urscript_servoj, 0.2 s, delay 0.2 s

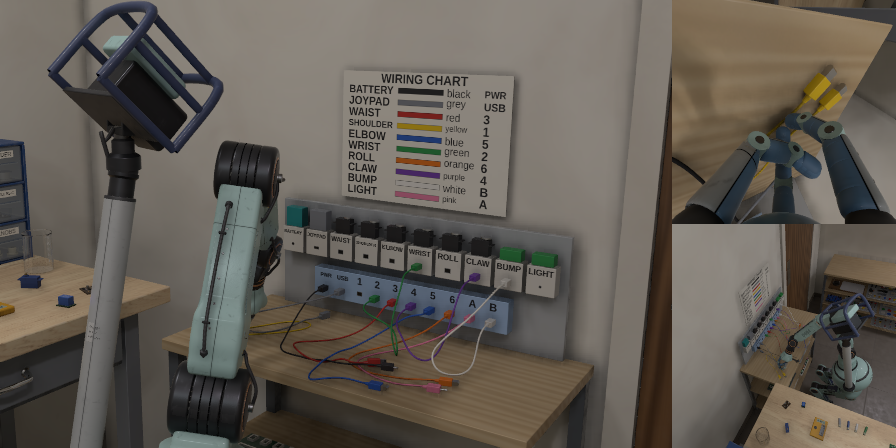R joints -29 2 116 22 27 -52, 409 290 20, 21 43 -88, 41 78 48, 18, tips 0 29 101, 9 5 147, -11 5 147. Torso joints 48. Base. Camera -941 -800 652, 83 51 -22, 53 -85 1
servoj([-0.5105, 0.0418, 2.0331, 0.3764, 0.4756, -0.9150])
rq_move(223)
set_thumb([0.000, 0.029, 0.101])
set_index([0.009, 0.005, 0.147])
set_middle([-0.011, 0.005, 0.147])
set_torso([0.048])
set_base([0.000, 0.000, 0.0000])

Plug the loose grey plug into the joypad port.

servoj([-0.5152, 0.0241, 2.0593, 0.3990, 0.4783, -0.9593])
rq_move(225)
set_thumb([0.000, 0.028, 0.100])
set_index([0.009, 0.005, 0.146])
set_middle([-0.009, 0.005, 0.147])
